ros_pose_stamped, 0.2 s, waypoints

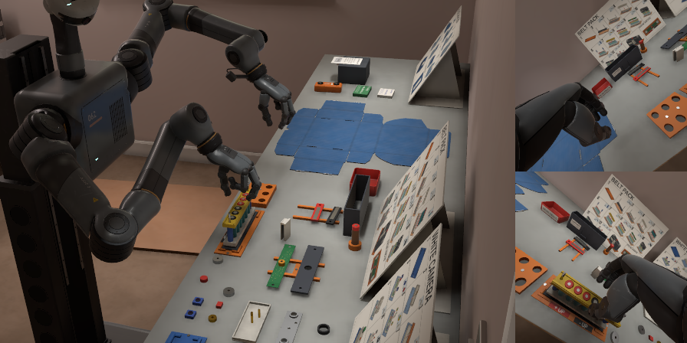R 468 13 959, 1 1 -100, 100 5 1, 42, tips 17 17 124, 26 77 125, 6 75 125, -13 40 67. L 468 334 1011, 1 0 -100, -100 5 -1, 20, tips 17 -28 124, 25 -65 125, 6 -65 125, -13 -40 67. Base. Camera 983 -1344 1789, -29 83 -47, 95 31 -3
right_pose: {position: {x: 0.4675, y: 0.0129, z: 0.9591}, orientation: {x: -0.690, y: -0.723, z: -0.007, w: 0.001}}
right_gripper: {position: 0.0424}
right_thumb: {thumb_x: 0.0170, thumb_y: 0.0173, thumb_z: 0.1238}
right_index: {index_x: 0.0263, index_y: 0.0768, index_z: 0.1249}
right_middle: {middle_x: 0.0056, middle_y: 0.0755, middle_z: 0.1246}
right_ring: {ring_x: -0.0131, ring_y: 0.0402, ring_z: 0.0668}
left_pose: {position: {x: 0.4675, y: 0.3335, z: 1.0111}, orientation: {x: -0.687, y: 0.726, z: -0.004, w: 0.002}}
left_gripper: {position: 0.0204}
left_thumb: {thumb_x: 0.0170, thumb_y: -0.0285, thumb_z: 0.1236}
left_index: {index_x: 0.0252, index_y: -0.0654, index_z: 0.1251}
left_middle: {middle_x: 0.0056, middle_y: -0.0654, middle_z: 0.1248}
left_ring: {ring_x: -0.0131, ring_y: -0.0402, ring_z: 0.0666}
base: {forward: 0.0000, left: 0.0000, turn_left: 0.000}

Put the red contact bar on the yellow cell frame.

right_pose: {position: {x: 0.4681, y: 0.0132, z: 0.9585}, orientation: {x: -0.688, y: -0.726, z: -0.002, w: 0.000}}
right_gripper: {position: 0.0708}
right_thumb: {thumb_x: 0.0169, thumb_y: -0.0128, thumb_z: 0.1219}
right_index: {index_x: 0.0291, index_y: 0.1055, index_z: 0.1241}
right_middle: {middle_x: 0.0056, middle_y: 0.0436, middle_z: 0.0771}
right_ring: {ring_x: -0.0131, ring_y: 0.0402, ring_z: 0.0669}
left_pose: {position: {x: 0.4671, y: 0.3335, z: 1.0113}, orientation: {x: -0.691, y: 0.722, z: -0.004, w: 0.002}}
left_gripper: {position: 0.0207}
left_thumb: {thumb_x: 0.0162, thumb_y: -0.0277, thumb_z: 0.1237}
left_index: {index_x: 0.0249, index_y: -0.0654, index_z: 0.1251}
left_middle: {middle_x: 0.0056, middle_y: -0.0661, middle_z: 0.1247}
left_ring: {ring_x: -0.0132, ring_y: -0.0402, ring_z: 0.0661}
base: {forward: 0.0002, left: 0.0000, turn_left: 0.000}
